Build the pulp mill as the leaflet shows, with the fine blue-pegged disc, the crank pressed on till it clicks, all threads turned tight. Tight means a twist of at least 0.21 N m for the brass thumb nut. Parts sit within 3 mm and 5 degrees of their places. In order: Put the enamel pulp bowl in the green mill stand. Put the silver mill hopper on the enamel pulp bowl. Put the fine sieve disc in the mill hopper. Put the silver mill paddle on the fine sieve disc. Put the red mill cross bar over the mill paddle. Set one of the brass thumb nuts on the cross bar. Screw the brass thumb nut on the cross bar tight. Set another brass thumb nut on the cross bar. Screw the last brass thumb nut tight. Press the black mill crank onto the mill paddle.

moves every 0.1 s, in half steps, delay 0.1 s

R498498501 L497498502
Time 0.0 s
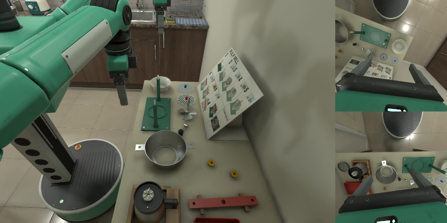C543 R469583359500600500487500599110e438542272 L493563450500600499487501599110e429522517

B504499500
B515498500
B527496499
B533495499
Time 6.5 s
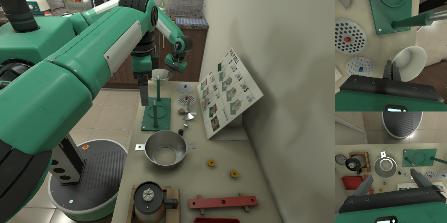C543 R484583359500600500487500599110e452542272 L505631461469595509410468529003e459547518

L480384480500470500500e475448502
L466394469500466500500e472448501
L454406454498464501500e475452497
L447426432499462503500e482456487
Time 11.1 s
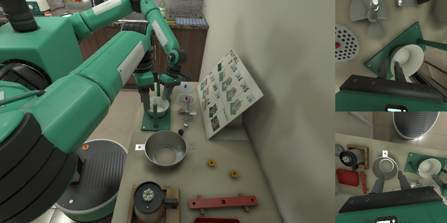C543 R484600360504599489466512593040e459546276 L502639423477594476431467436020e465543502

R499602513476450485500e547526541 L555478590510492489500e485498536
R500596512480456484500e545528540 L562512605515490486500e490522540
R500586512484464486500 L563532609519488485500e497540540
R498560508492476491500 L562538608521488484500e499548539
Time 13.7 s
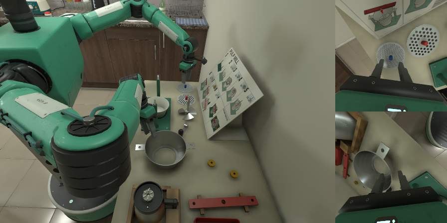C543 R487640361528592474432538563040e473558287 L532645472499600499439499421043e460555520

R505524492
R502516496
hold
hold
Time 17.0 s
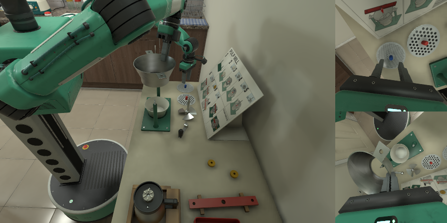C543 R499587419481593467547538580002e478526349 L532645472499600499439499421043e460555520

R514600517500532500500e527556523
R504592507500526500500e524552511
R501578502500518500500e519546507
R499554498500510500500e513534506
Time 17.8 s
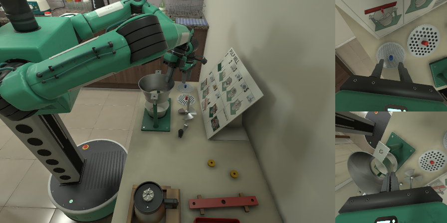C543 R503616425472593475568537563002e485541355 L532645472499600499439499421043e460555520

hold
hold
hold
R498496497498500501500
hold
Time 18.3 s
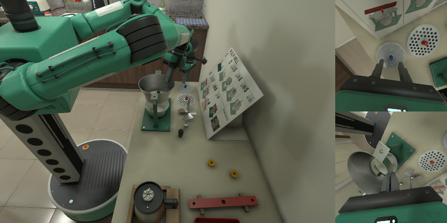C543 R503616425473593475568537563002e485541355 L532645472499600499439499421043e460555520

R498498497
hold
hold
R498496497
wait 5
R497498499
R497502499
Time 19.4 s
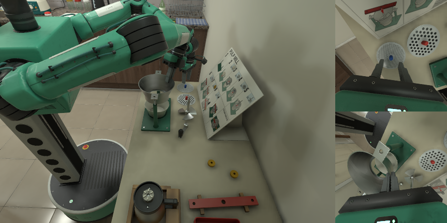C543 R503616425472593474568538563002e485541355 L532645472499600499439499421043e460555520

R497506499500500500500
R496506498
R496506498
R496506498
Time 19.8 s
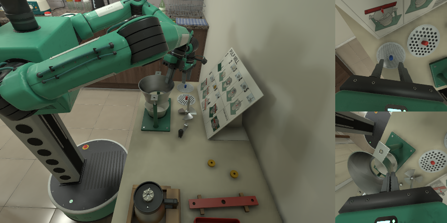C543 R503617425473593474568538563002e485542355 L533645472499600499439499421043e460555520

R499508498
R499508498
R497508499
R496508498
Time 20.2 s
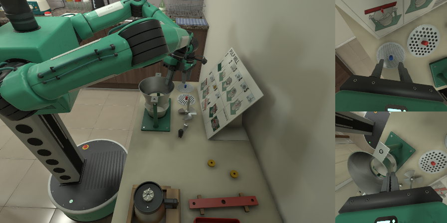C543 R503620425473593474568538563002e486543355 L533645472499600499439499421043e460555520

R496508498
R498508497
R498508497
R498506497
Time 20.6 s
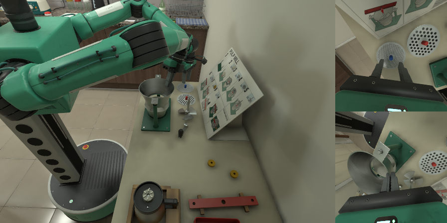C543 R503622425473593474568538563002e486544355 L532645472499600499439499421043e460555520

R497506499
R497508499
R497508499
R498508497
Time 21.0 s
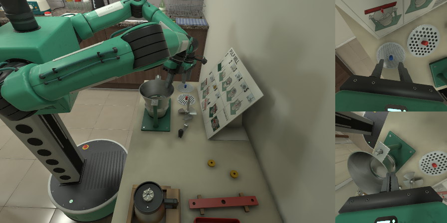C543 R503624425473593474568538563002e487545355 L532645472499600499439499421043e460555520

R498506497
hold
R497500499500502500500
hold
hold
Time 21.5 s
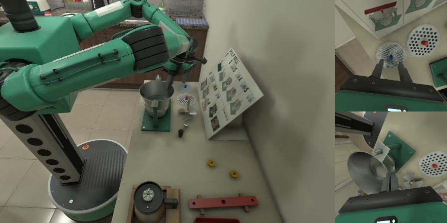C543 R503626425472593475568537563002e487546355 L532645472499600499439499421043e460555520

R499498498
R499498498500500500500
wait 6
R499498498500500500517
hold
hold
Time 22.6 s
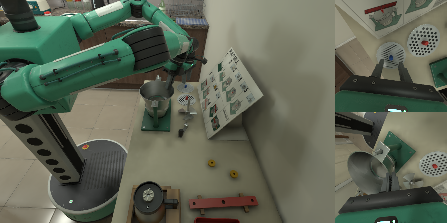C543 R503626425472593475568537563015e487547355 L532645472499600499439499421043e460555520

hold
R496496498
R500486500499500498500
R507470503
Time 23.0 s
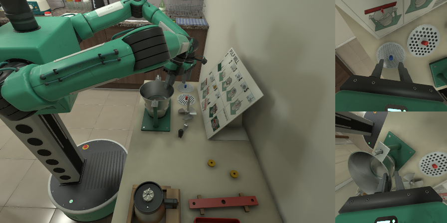C543 R503625425472593475568538563019e487547355 L532645472499600499439499421043e460555520

R517444508502504499500
R527428504502508499500
R537446465502520496500
R542478421504532495527e500486426
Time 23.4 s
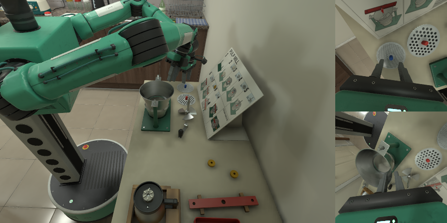C543 R508613426472593477571536560019e486543356 L532645472499600499439499421043e460555520

R544504394504540495500e501494405
R538518393503546493500e499502401
R534528397502552492500e494508402
R532530399504554491500e490510402
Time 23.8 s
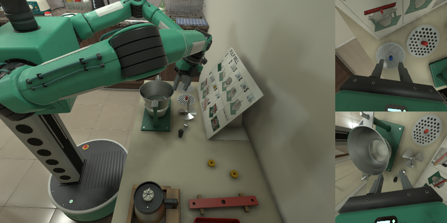C543 R517615404471595489588531535046e485540336 L533645472499600499439499421043e460555520

R532530399502556489500e483506406
R534530397501560490500
R534530400499560491500
R535528402498562489500e479530416
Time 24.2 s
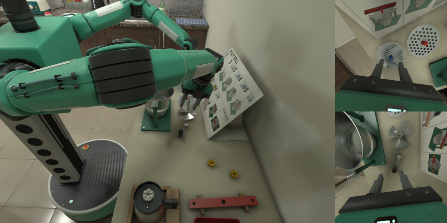C543 R525622383476597502597524494046e481541315 L532645472499600499439499421043e460555520

R535528399497562488500e477534420
R535530399495562489500e476540425
R535530399494562490500e476534437
R534528400495562492500e478536443
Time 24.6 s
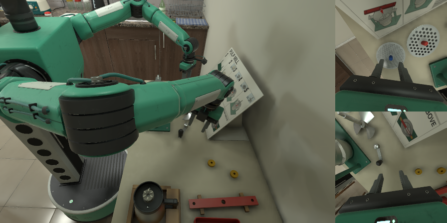C543 R533629361486599509585516450046e475548297 L532645472499600499439499421043e460555520

R534528397493562493500e477536449
R535530395491560494500e481534460
R535530395491558494500e485538465
R535528395491554494500e486534471
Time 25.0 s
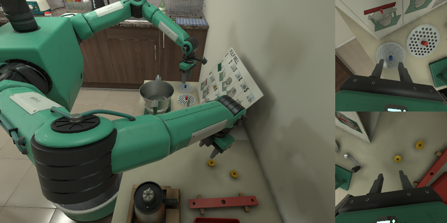C543 R541636338495600508554509416046e469554284 L532645472499600499439499421043e460555520

R534530393490550495500
R533528396491546496500
R531526400492540498500
R527524412494532499500e501534494
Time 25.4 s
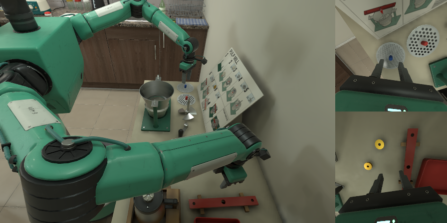C543 R549642315500600503520503402046e466560278 L533645472499600499439499421043e460555520

R518516436496520498500e502530496
R510510460496512498500
R505500485
R499498498
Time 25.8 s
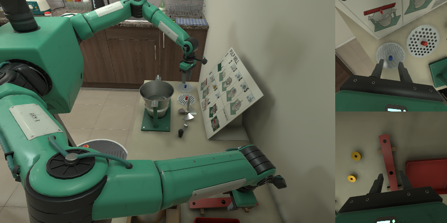C543 R553646302501600500505500400046e466565277 L533645472499600499439499421043e460555520

hold
hold
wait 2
R498496504
R497496507
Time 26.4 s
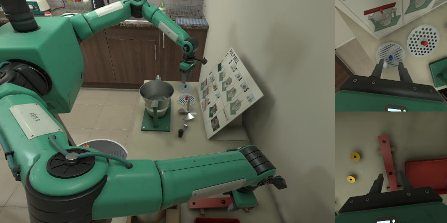C543 R553646302501600500506500400046e466565277 L533645472499600499439499421043e460555520

hold
hold
hold
L499512503
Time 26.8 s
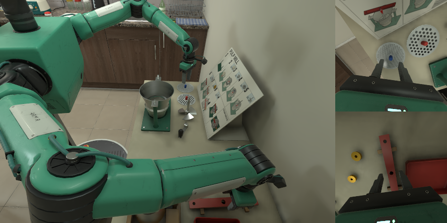C543 R553646303501600500506500400046e466565277 L533645472499600499439499421043e460555520

L499528503
L499542503
L498546501
L498536501
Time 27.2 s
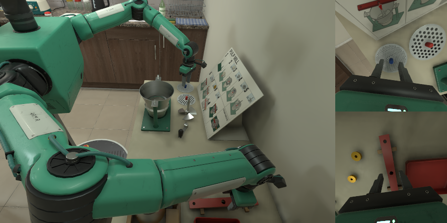C543 R553646303501600500506500400046e466565277 L533652472499600499439499421043e461558519

L497520502
L497508502
hold
L498498501
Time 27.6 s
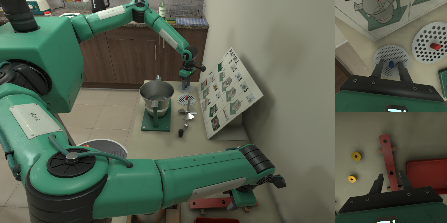C543 R553646303501600500506500400046e466565277 L533656472499600499439499421043e462561519

L498498501500500500460
L498498501500500500460
L498498501499500498461
hold
hold
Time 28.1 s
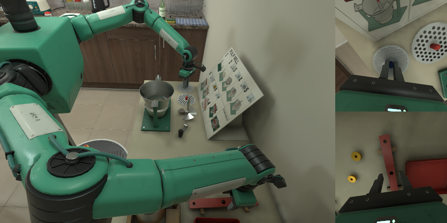C543 R553646303501600500506500400046e466565277 L533656472500600499439499421013e462561519

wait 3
L498486501
L497472499500500500500
L490448492
L483430480
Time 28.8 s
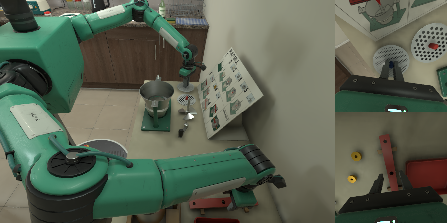C543 R553646303501600500506500400046e466565277 L533653472500600499439499421013e461560519

L473416465500498500500e490450495
L463414450e490444488
L456416443500498500500e490446485
L454420439500496500500
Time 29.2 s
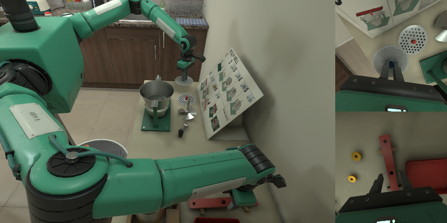C543 R553646303501600500506500400046e466565277 L528637465500600499440499420013e458549519

L455422436
L454424435498498501500
L451424434498496501500
L451424434
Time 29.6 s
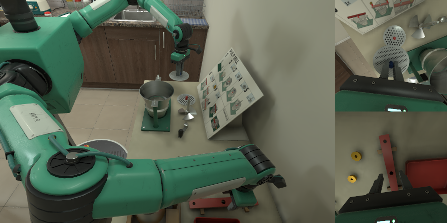C543 R553646303501600500506500400046e466565277 L518620451500600499441499419013e455538516

L451424434501498502500e493452464
L452426433501496502500e494452461
L451430431500496500500e494458461
L448438429e493462459
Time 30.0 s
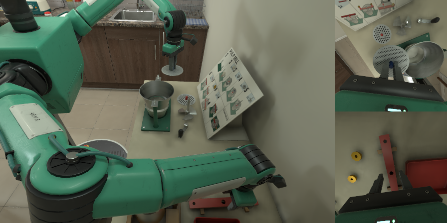C543 R553646303501600500506500400046e466565277 L508604436500600499443499418013e453527509

L444456424498498501500
L442484421498496501500
L451532434
L464572454500498500500
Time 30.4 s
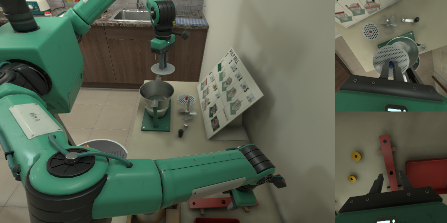C543 R553646303501600500506500400046e466565277 L496595419500600499445499416013e452519500

L478598476e533530470
L488602489499498498500e532534475
L493590497e529538482
L496576500e526536486
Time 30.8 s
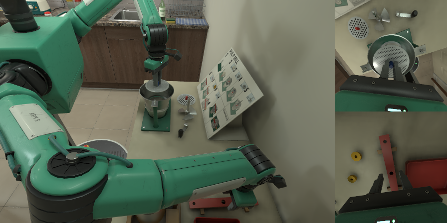C543 R553646303501600500506500400046e466565277 L491614412500600499447499415013e458524492

L497552502e520528490
L497530502e513518494
L497512502e507510496
hold
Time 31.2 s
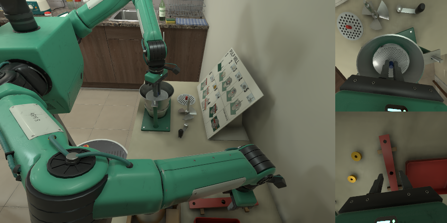C543 R553646303501600500506500400046e466565277 L491627412500600499447499415013e462530490

hold
hold
L498498501
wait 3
L497504502500498500500
L497510502
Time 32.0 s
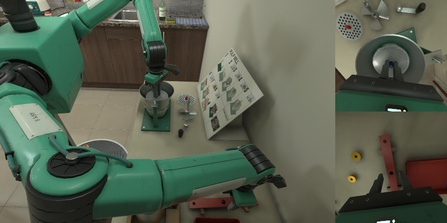C543 R553646303501600500506500400046e466565277 L491627412500600499447499415013e462530490

L497516502
L497520502499500503500
L497522502
L498520504
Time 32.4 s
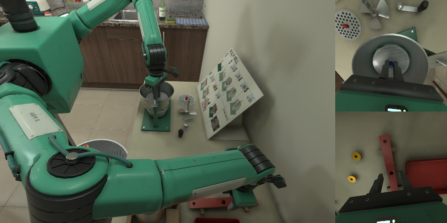C543 R553646303501600500506500400046e466565277 L490631412499600499447499415013e463532490

L499514503
L498512501
L497508502
L497504502
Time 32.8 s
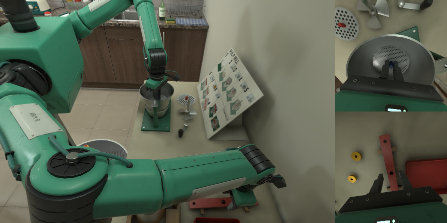C543 R553646303501600500506500400046e466565277 L491635412499600499447499415013e464534489

hold
hold
L498500501500500500517
hold
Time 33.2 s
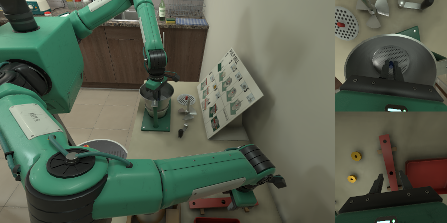C543 R553646303501600500506500400046e466565277 L491636412499600499447499415017e465534489

hold
hold
L497490502
L497478502
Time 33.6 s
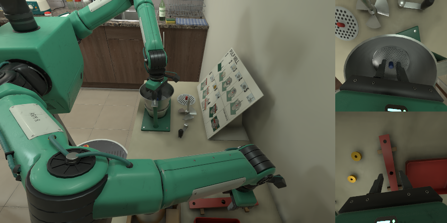C543 R553646303501600500506500400046e466565277 L491636412499600500447499415030e465534489

L501454502
L506426501500496500500
L520408501499492498512
L540406500499490498500e484472501
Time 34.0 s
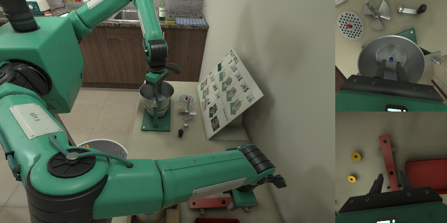C543 R553646303501600500506500400046e466565277 L492624412499600499449499414030e462530491

L568422502500490500500e496488486
L594452502500488500500
L607486500500486500500
L613508502502488499500
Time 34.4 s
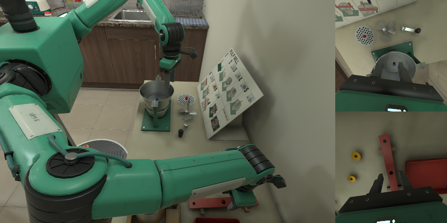C543 R553646302501600500506500400046e466565277 L508610412499600499457498410042e461527489

L599532503502490499500
L578554503501490497500
L549558502501492497500
L523546502
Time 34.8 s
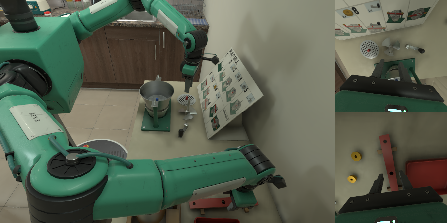C543 R553646303501600500506500400046e466565277 L528618412499600499464499407042e468538481

L506528501
L498512501
hold
hold
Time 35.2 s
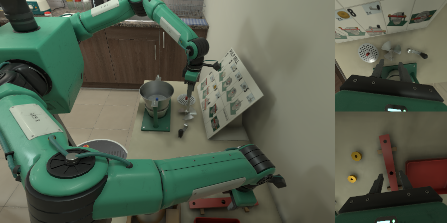C543 R553646303501600500506500400046e466565277 L530623412499600500465499406042e470543479

hold
L497512502
L497528502
L497548502e509524492
L497560502
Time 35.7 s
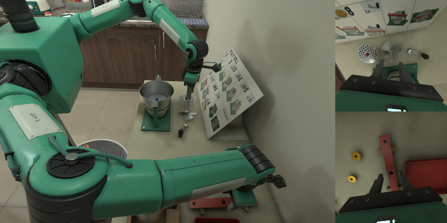C543 R553646303501600500506500400046e466565277 L530626412499600500465499406042e470544479

L496560500
L497552502
L498536504
L497520502
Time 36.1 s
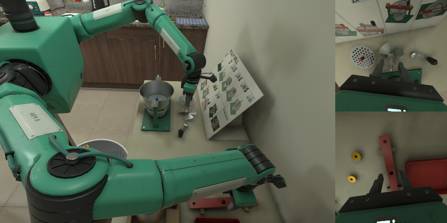C543 R553646303501600500506500400046e466565277 L530639412499600500465499406042e473550478

hold
hold
L498498501499500498460
L498498501499500498460
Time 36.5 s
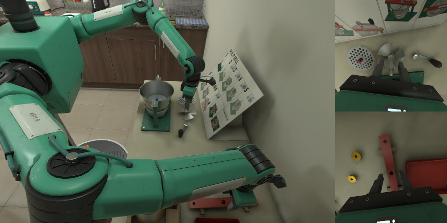C543 R553646303501600500506500400046e466565277 L530642412499600500465499406042e473551478

L498498501500500500469
hold
hold
hold
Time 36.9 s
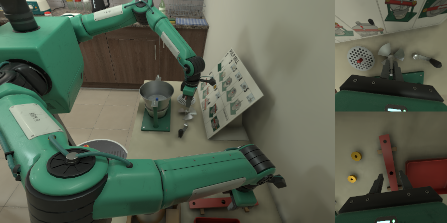C543 R553646303501600500506500400046e466565277 L530642412500600500465499406011e473552477

L497486502
L497470502
L499442503500496500500
L499416503500492500500
L499394503500488500500
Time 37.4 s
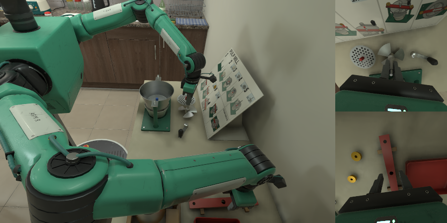C543 R553646303501600500506500400046e466565277 L530636412500600500466499406011e472548478

L497382502500486500500e479446497
L494378502500484500500e477444493
L493378500500482500500e476446492
L487380501500478500500
